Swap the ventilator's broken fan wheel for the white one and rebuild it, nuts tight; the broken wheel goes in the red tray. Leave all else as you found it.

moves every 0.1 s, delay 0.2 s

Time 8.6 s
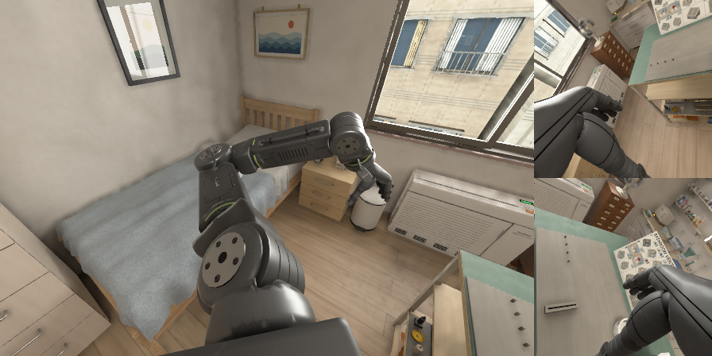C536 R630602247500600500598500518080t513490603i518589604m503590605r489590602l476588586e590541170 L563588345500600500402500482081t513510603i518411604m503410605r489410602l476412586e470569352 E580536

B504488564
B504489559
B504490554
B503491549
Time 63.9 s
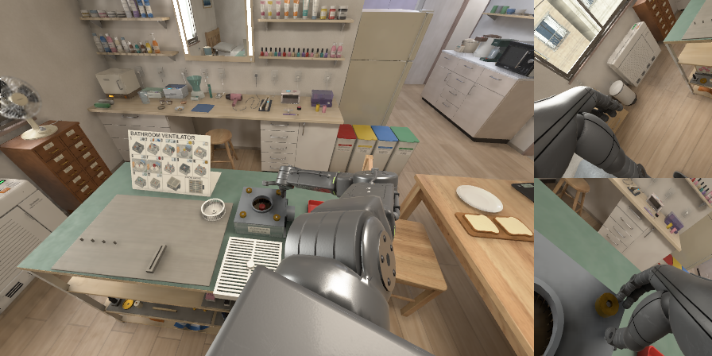C542 R517663403500600500514500599032t512518604i520563605m505562605r492534555l482532550e564588333 L380585174500600500589500455081t513510603i518411604m503410605r489410602l476412586e449566111 E438542

R474500502i500493500
R481500506i500491500
R491500510m500493499
R506499509i500499500m500494499e497495504
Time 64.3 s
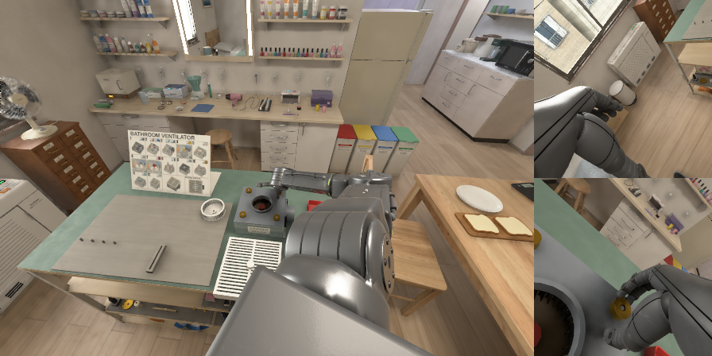C542 R511663403500600500514500599037t512517604i520565605m505568606r492534555l482532550e560590334 L380585174500600500589500455081t513510603i518411604m503410605r489410602l476412586e449566111 E438542

R516499505i500502500
R517499501m500501500
hold
hold
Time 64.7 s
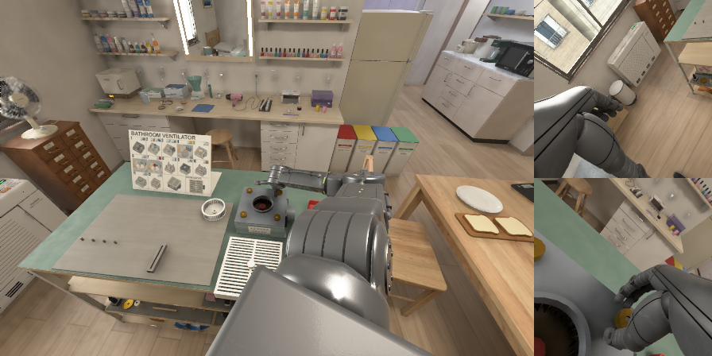C542 R511664406500600500514500599031t512517604i520561605m505561605r492534555l482532550e559590336 L380586174500600500589500455081t513510603i518411604m503410605r489410602l476412586e449566111 E438542

hold
hold
R500500499t500504500i500495500m500496500
R501500498500499500500
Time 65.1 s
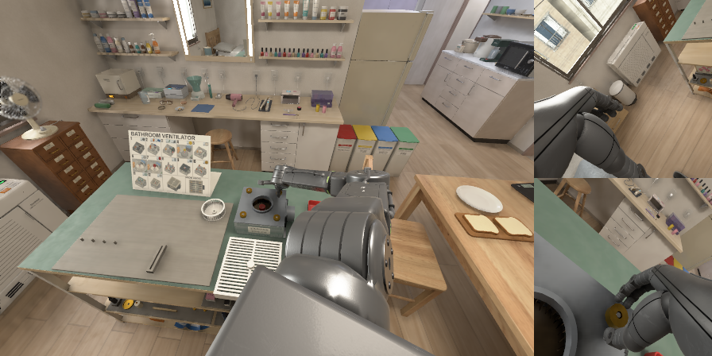C542 R513664406500600500514500599033t512517604i520562605m505562605r492534555l482532550e560589335 L380586174500600500589500455081t513510603i518411604m503410605r489410602l476412586e449567111 E438542

Rt500504500i500495500m500496500
R501499499500498500500t500504500i500494500m500496500
R500499499500498500500i500494500m500496500
R500500499500496500500t500501500i500499499m500496500
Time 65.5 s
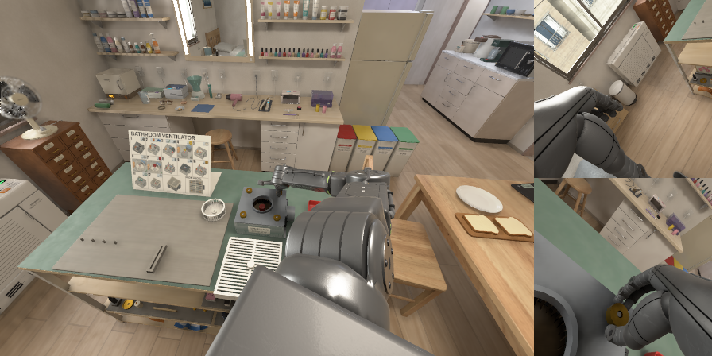C542 R513664406500600500513500599025t513520604i520557605m505558605r492534555l482532550e560589335 L380586174500600500589500455081t513510603i518411604m503410605r489410602l476412586e449567111 E438542

R500500499500492500500t501505499i499496499m500498499
R501500499500485500500t502517495i498491497m500493497r500500498l500501499
R501499499500472500500t503525491i498486495m499489495l501500498
R501499499500459500500t502519494i498489497m500491497r500500497e507465511
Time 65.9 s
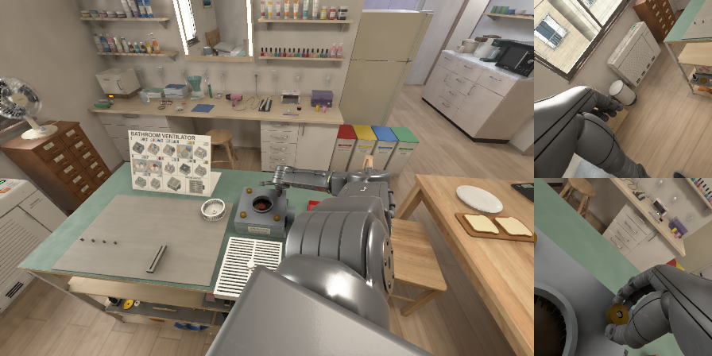C542 R513664406500600500509500600022t512521604i520556605m505556605r492534555l482532550e561588335 L380586174500600500589500455081t513510603i518411604m503410605r489410602l476412586e449567111 E438542

R501499499500453501500t502520493i498488496m500490496l501500498
R500500497500452501500t502523492i498486496m500489496r500500498l500500498
R499499498500461501500t502527489i498484494m499487494r500500498l500500498
R500497500501475501500m499486494r500500498l500500498
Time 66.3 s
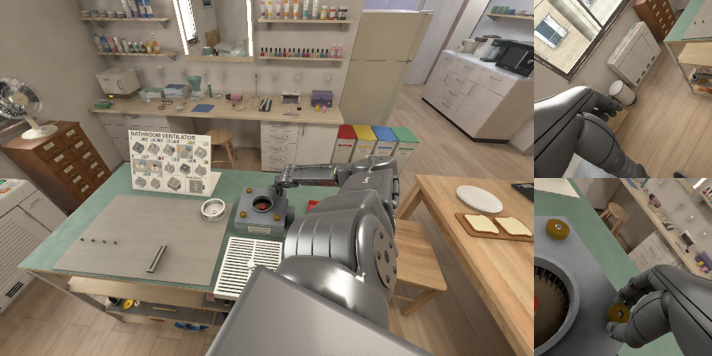C542 R513664406500600499464501593019t513524604i520555605m505556605r492534552l483533547e562574341 L380585174500600500589500454081t513510603i518411604m503410605r489410602l476412586e449566111 E438542

R500496501r500500498
R500495500t505526489i498485495r500500498l500501498
R501495500
Re495493503
